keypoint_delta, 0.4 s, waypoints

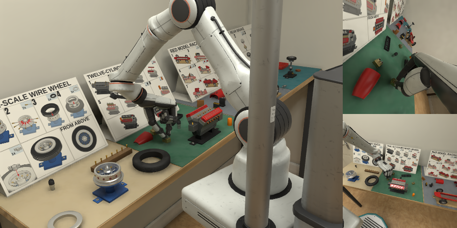R -50 600 1257, 23 97 -12, 72 -9 69, 0, tips 22 55 175, 23 77 176, 9 64 90, -14 61 80, -31 59 72. Base. Camera 641, -2 38 92, 100 5 0

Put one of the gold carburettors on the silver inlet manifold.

R527416496497504520482505530t501509497i501491497m500500500r500500500l501500500 B500500500
